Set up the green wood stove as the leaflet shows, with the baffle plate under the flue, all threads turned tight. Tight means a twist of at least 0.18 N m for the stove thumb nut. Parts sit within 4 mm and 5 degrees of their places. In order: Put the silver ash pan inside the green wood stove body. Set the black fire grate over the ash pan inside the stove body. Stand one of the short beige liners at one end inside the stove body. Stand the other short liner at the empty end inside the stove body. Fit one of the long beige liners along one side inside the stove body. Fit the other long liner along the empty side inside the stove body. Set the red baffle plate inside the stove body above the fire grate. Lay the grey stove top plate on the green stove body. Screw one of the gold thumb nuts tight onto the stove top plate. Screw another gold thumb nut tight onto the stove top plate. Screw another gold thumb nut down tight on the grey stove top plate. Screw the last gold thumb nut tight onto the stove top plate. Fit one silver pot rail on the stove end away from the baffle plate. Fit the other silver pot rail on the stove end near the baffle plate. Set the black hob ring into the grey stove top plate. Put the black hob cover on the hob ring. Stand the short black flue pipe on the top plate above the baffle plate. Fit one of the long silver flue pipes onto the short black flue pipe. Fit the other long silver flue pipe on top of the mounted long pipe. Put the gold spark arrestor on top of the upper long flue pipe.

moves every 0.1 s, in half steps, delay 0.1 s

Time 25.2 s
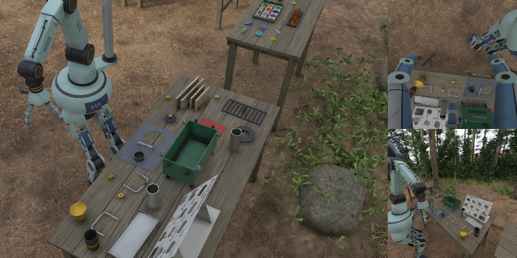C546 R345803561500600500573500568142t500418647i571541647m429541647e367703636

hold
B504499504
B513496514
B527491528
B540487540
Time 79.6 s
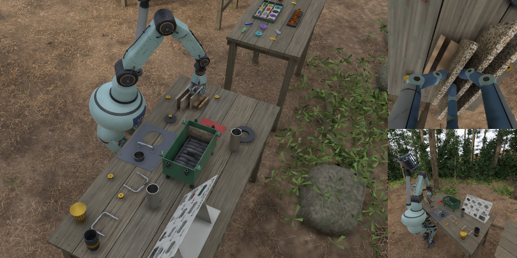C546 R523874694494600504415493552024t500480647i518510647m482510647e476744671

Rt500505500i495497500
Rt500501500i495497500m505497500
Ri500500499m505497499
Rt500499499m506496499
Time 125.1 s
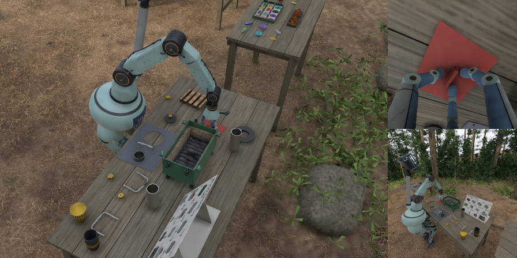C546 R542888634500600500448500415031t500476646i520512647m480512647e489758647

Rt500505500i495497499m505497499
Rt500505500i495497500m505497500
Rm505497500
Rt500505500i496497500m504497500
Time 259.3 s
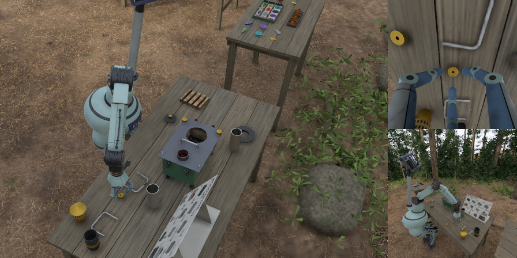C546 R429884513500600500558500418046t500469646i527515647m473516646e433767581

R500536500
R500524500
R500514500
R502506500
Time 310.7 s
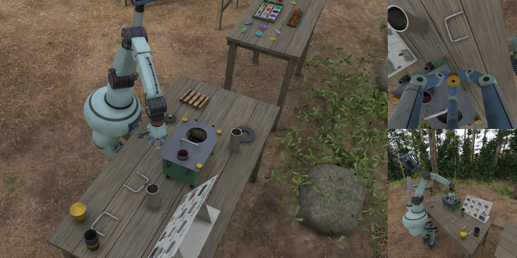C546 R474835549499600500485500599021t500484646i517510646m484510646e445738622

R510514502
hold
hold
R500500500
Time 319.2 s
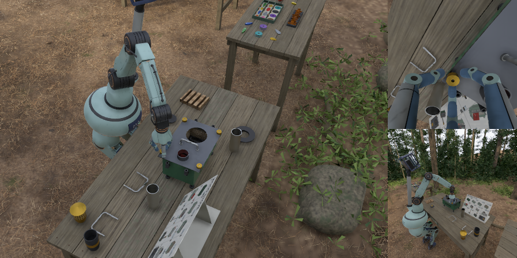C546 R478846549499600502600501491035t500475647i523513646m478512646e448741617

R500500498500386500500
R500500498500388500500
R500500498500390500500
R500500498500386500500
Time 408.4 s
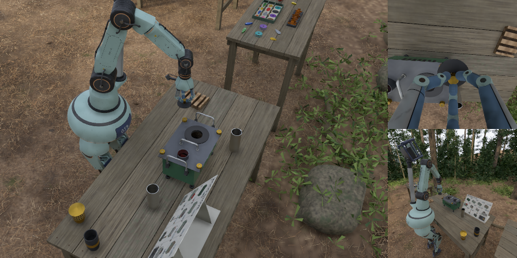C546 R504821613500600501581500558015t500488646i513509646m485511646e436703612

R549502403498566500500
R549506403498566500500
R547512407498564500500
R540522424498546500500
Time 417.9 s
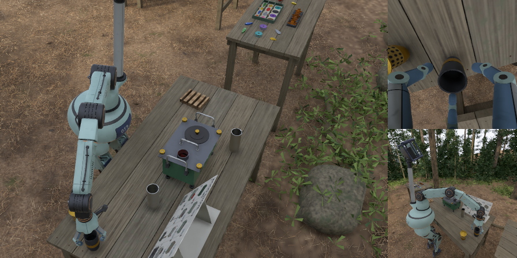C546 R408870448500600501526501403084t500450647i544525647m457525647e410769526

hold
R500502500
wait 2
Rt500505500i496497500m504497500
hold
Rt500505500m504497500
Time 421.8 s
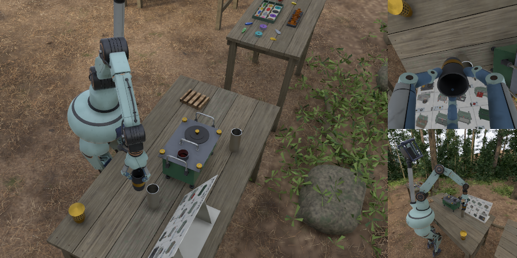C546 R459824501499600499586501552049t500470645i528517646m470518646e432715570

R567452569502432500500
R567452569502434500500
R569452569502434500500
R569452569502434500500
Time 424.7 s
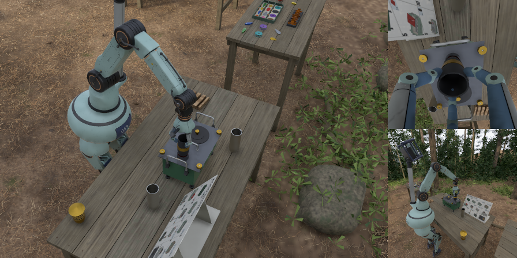C546 R504822544500600500455500589049t500470645i528517646m470518646e446712588

R498524500
R500520498
R500514500
hold
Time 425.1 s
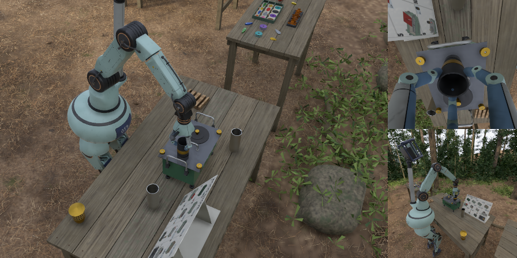C546 R503827543500600500455500589049t500470645i528517646m470518646e447714587

R500500500
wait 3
R500500500t500515495i479489492m522489491
Rt500500501i499500500m501500500
Rt500498500i502501500m498501500
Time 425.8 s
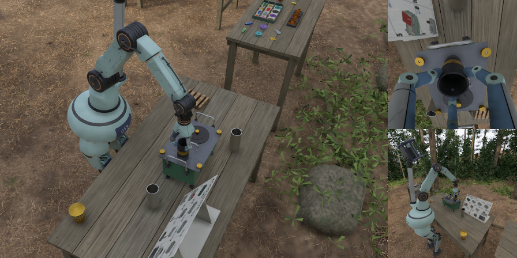C546 R503827543500600500455500589050t500470646i528517646m470518646e448714587

Rt500496500i503502500m497502500
Rt500489500i508505500m492505500
Rt500481500i516509500m485508500
Rt500485500i512507500m489506500
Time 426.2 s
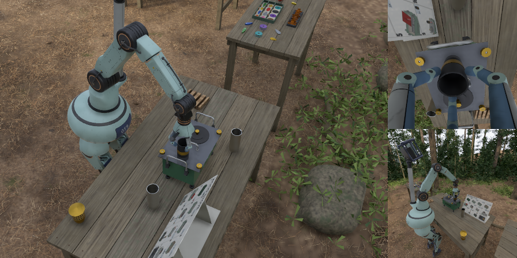C546 R503827543500600500455500589063t500462646i534520646m464521647e448714587

Ri508504500m494503500
Rt500498500
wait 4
R500498500
R500492500
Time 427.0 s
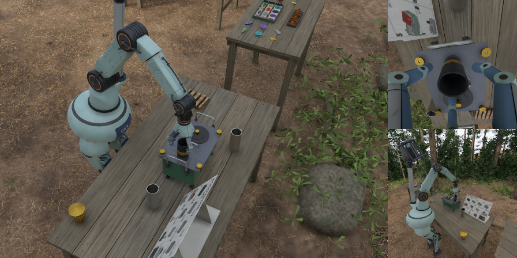C546 R503827543500600500455500589086t500449646i544526647m456526647e448714587

R500482500
R500466500
R498452500
R492440490500506500500
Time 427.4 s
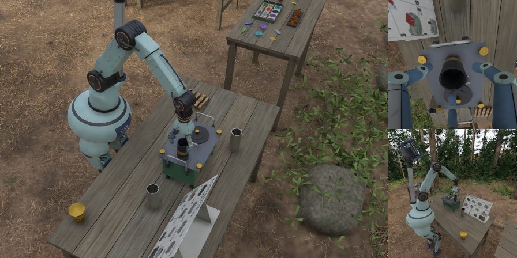C546 R503820543501600500455500589086t500449646i544526647m456526647e445711589

R480432474500516500500
R462446451502522500500
R445482430502526500500
R437516418500526500500
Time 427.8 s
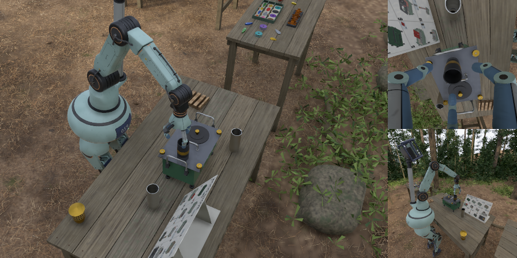C546 R496810534501600500469500595086t500449646i544526647m456526647e439709588

R435536418500526502500
R436546422500528502500
R438550424498528502500
R442556427498526502500
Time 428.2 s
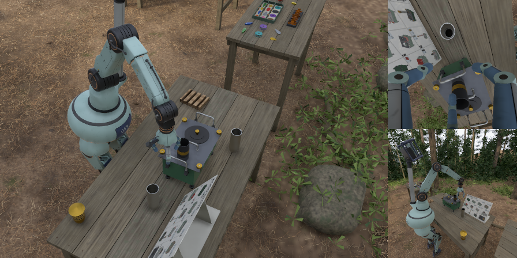C546 R483818518500600501486499599086t500449646i544526647m456526647e439712581

R445566432498526500500
R451578441498524500500
R463586453500520502500
R475584469500514502500
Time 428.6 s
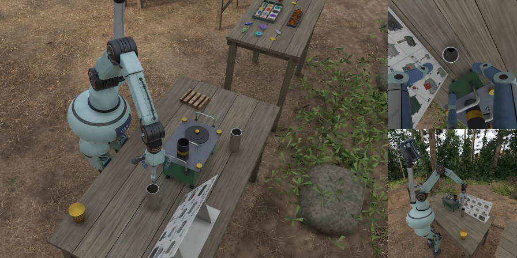C546 R472833504500600500505500600086t500449646i544526647m456526647e439719569

R490564486
R496540497
R500524502
R500510500
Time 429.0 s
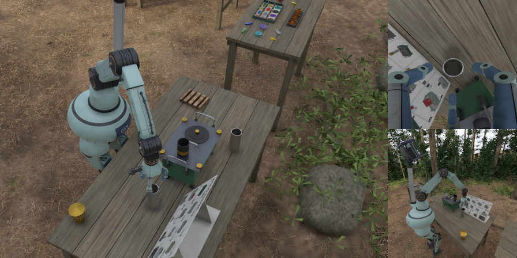C546 R470846501500600501509499600086t500449646i544526647m456526647e441726561

hold
hold
hold
R500516502
R500534502
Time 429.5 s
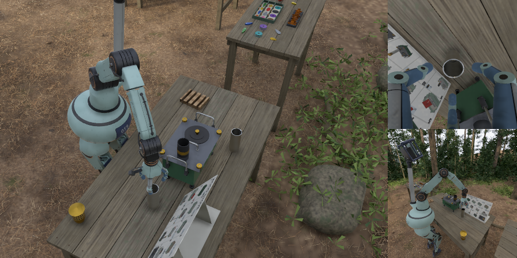C546 R470847501500600500509500600086t500449646i544526647m456526647e442727560

R500548502
R500552502498500500500
R500546502
R500534500
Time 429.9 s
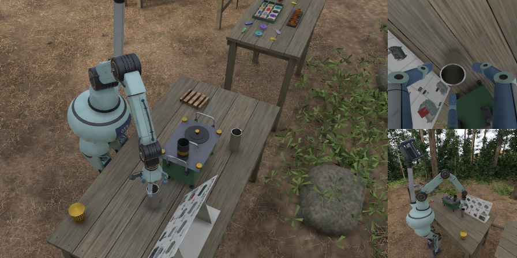C546 R470857502500600500509500600086t500449646i544526647m456526647e444732556

R500524500
R500514500
R500506500
hold
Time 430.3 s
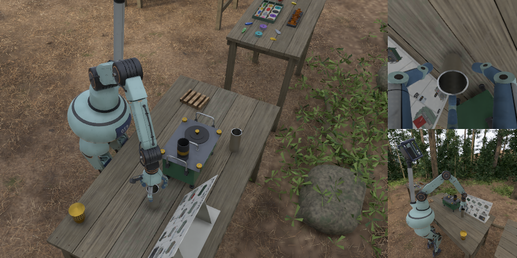C546 R470862502500600500509500600086t500449646i544526647m456526647e445734555

R500500500
hold
Rt500505500i496497500m504497500
hold
Rt500505500i496497500m504497500
Rt500505500i496498500m504498500
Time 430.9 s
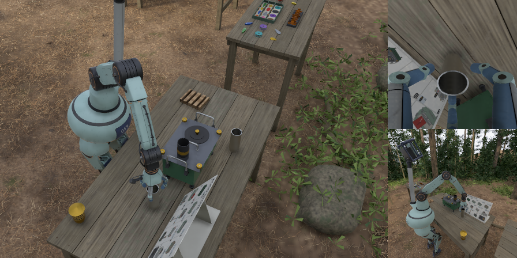C546 R470862502500600499509501600078t500454646i541523647m459524647e445734555

Rt500505500i496498500m504498500
Rt500505500i496498500m504498500
Rt500505500i496498500m504498500
Rt500505500i496498500m504498500
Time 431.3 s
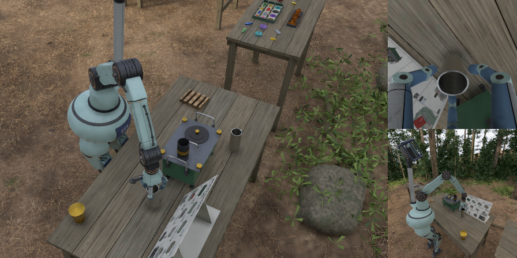C546 R470862502500600499509501600067t500460646i537521647m463521647e445734555

Rt500505500i496498500m504498500
Rt500505500i496497500m504497500
Rt500505500i496497500m505497500
Rt500505500i495497500m505497500
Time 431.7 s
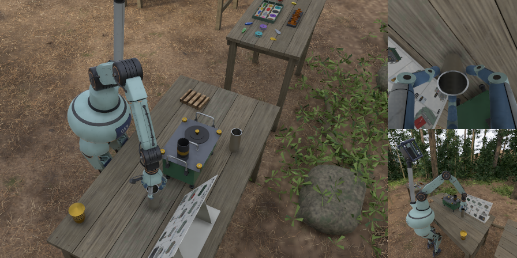C546 R470862502500600499509501600058t500465646i533519647m467519647e445734555

Rt500505500i495498500m505498500
Rt500501500i498499500m502499500
Rt500512496i484491494m516491494
Rt500523490i470482485m530483485
R500498500t500531484i462478476m538478476
R500488500t500530485i463478477m537479477
R500470500500498500500t500529486
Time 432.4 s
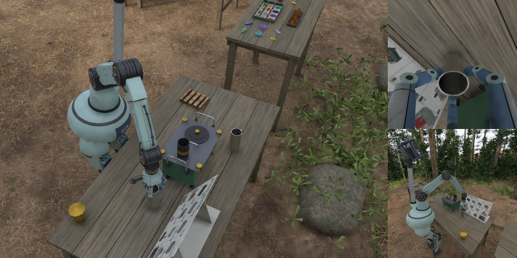C546 R470862502500600499509501600050t500469646i530517646m471517646e445734555

R502440502500494500500
R502412502500490500500t500528487
R505392505500486500500
R508388512500484500500
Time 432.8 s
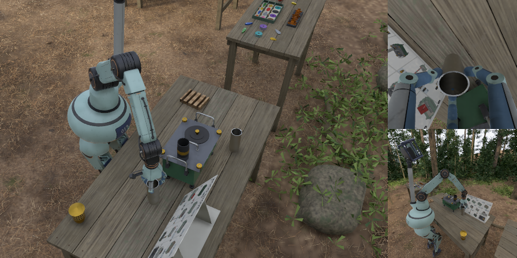C546 R470850502500600499505501600049t500470645i530517646m471517646e442727560

R513390517502484500500
R517390521502484500500
R524394526500482500500
R529394533500482500500
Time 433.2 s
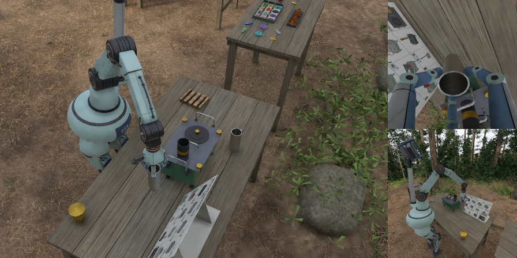C546 R472826505500600499493501600049t500470645i530517646m471517646e438717571

R533398542500484500500
R540404550502482500500
R545414555502482500500
R550418562500484500500
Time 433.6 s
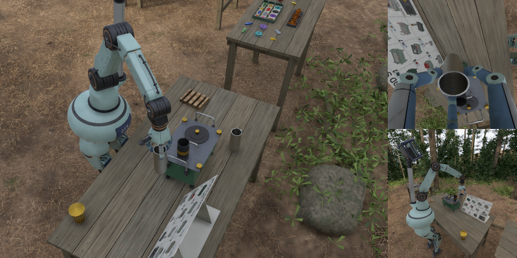C546 R480804514500600499480501598049t500470645i530517646m471517646e435709582

R553428568500484500500
R558432573502482500500
R560438575502484500500
R562442576500484500500
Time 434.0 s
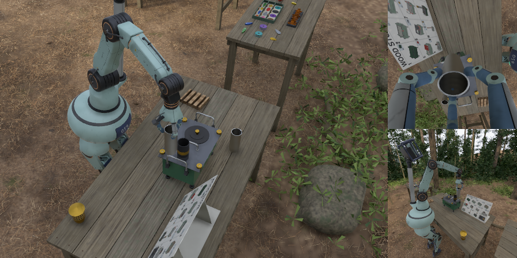C546 R491787529500600499467501594049t500470645i530517646m471517646e433706592

R563454580502484500500
R563468580502486500500
R552500564502492500500
R535528543
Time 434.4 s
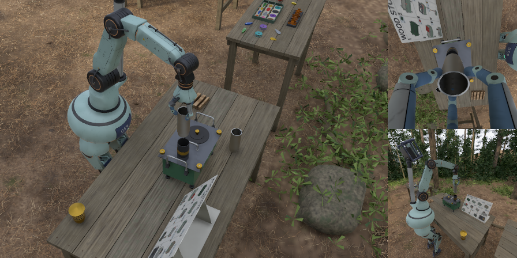C546 R504777546499600499456501590049t500470645i530517646m471517646e435705597

R519534522
R505524507500500498500
R500512500
hold
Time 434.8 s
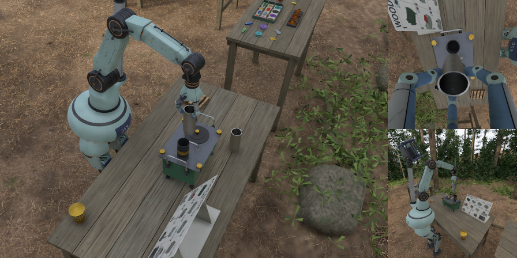C546 R509783552500600499455501589049t500470645i530517646m471517646e437705598

hold
hold
hold
R492504488
R484510477
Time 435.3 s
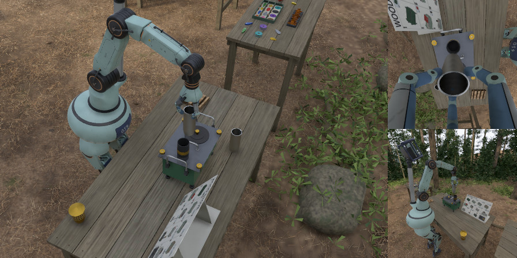C546 R509784552500600499455501589049t500470645i530517646m471517646e437705598

R476514465
R474516463502500502500
R482524475
R490532486
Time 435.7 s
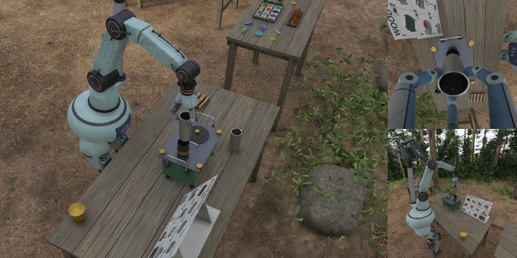C546 R504787545499600500456500590049t500470645i530517646m471517646e437706596

R497528495
R500520500
R500522500
R498526500
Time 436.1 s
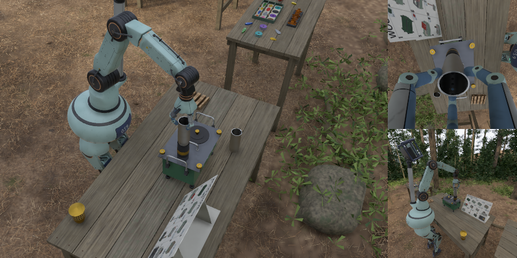C546 R504793544499600500455500590049t500470645i530517646m471517646e438706594

R498520500
R498512502
R500506502
hold
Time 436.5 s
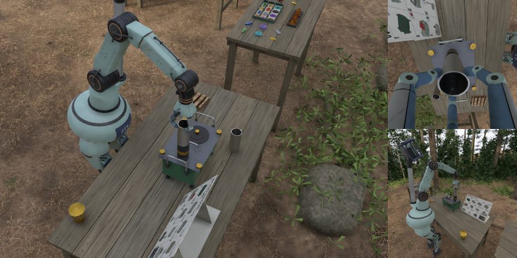C546 R503797544499600500455500590049t500470645i530517646m471517646e438707594

hold
R500500498t500522491i471482485m529484485
Rt500508498i489493497m511494497
Rt500499500i501500500m499500500
Rt500497500i502502500m497501500
Rt500495500i504502500m496502500
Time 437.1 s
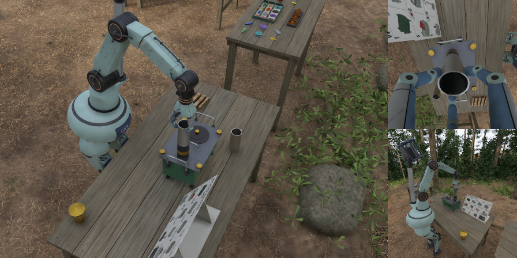C546 R504797544499600500455500590053t500468646i531518647m470518646e439707594

Rt500482500i514508500m486508500
Rt500482500m486508500
Rt500487500i509505500m490506500
hold
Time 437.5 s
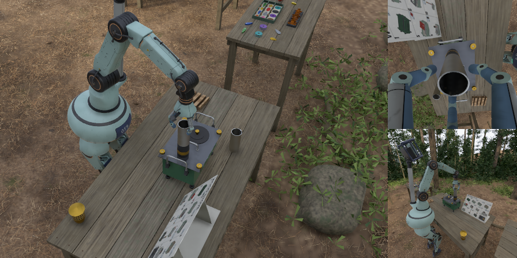C546 R504797544499600500455500590077t500454646i541524647m460523647e439707594

Rt500500501
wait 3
R500498500
R500496500
R500486500
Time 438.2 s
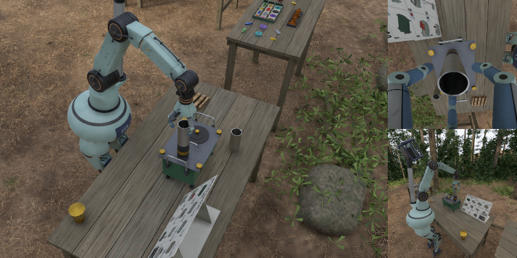C546 R504797544499600500455500590085t500450647i544525647m456526646e439707594

R500474500
R500458500
R504446503
R525436519500502500500
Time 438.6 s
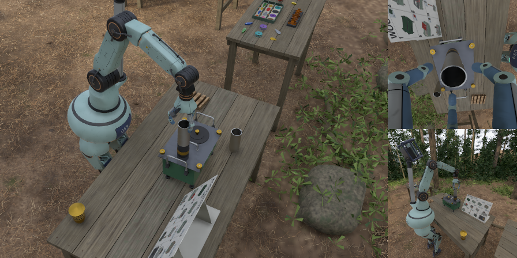C546 R504790544499600500455500590085t500450647i544525647m456526646e437706595

R550442537500506500500
R570482551500506500500
R585524559500506500500
R587550560500506500500
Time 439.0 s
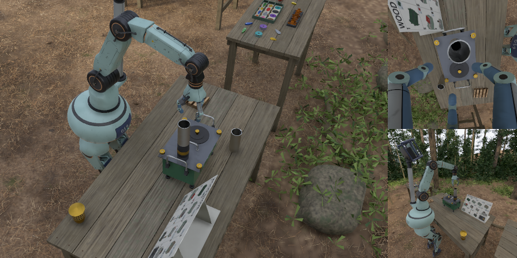C546 R515783552499600499459500591085t500450647i544525647m456526646e440707596

R585560559500506498500
R581562559500506498500
R579562558502506498500
R580562556502506498500
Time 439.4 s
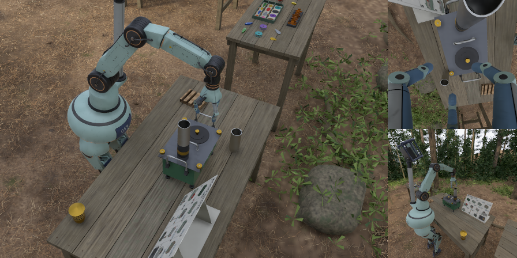C546 R535797567499600500463500593085t500450647i544525647m456526646e457716597

R581566557500508498500
R581564557500506498500
R581564557500506498500
R580564556500506498500
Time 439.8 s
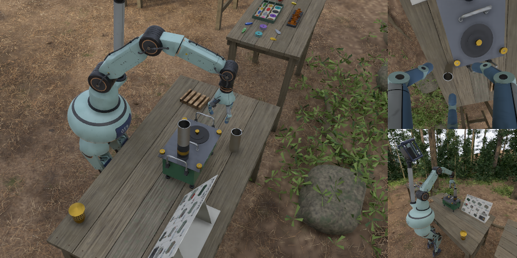C546 R551809578499600500467500595085t500450647i544525647m456526646e468725598

R578568556500506498500
R572574551500506498500
R567582546500506498500
R556592538500506498500
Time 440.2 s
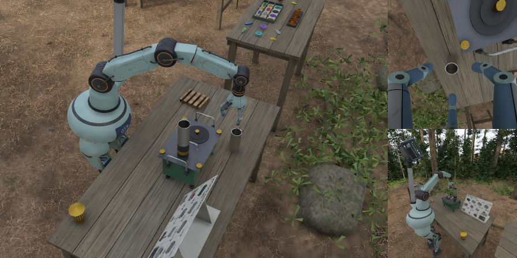C546 R567824590499600500472500596085t500450647i544525647m456526646e482742602

R544598530
R524580516
R509558506
R502532500
